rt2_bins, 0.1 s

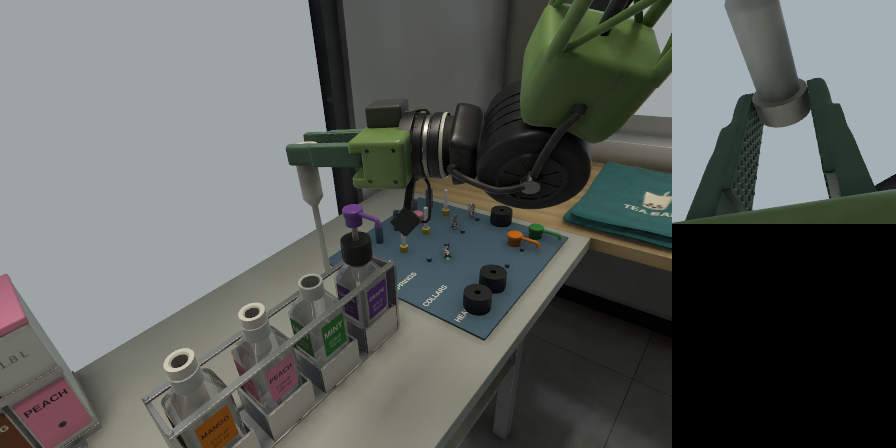R 840 125 359, 76 64 -3, -64 77 1, 32. Base. Camera 423 266 500, 80 -34 -49, -45 -89 -13

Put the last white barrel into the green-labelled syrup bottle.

0 128 128 128 128 126 128 191 128 128 128
